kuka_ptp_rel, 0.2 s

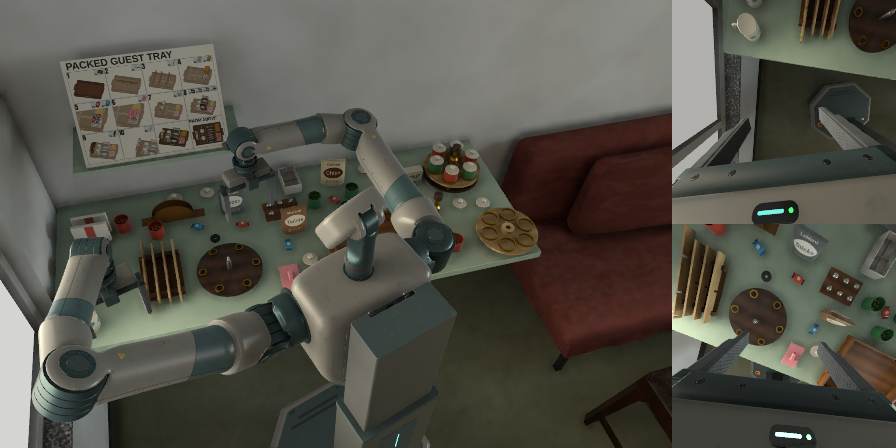R joints 97 12 -83 96 -83 97 -95, 559 36 237, 1 0 -100, 0 -100 0, 128. L joints 19 122 -15 128 118 -76 25, 345 495 290, 0 0 -100, 0 -100 0, 128. Torso joints 662. Base. Camera -576 509 1558, 54 -38 -75, -54 -84 4

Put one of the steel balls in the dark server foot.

R: PTP_REL {A1 0.09, A2 1.05, A3 -0.01, A4 1.42, A5 0.28, A6 0.09, A7 2.37}
L: PTP_REL {A1 0.09, A2 -0.01, A3 -0.12, A4 -0.02, A5 -0.02, A6 0.00, A7 -0.07}
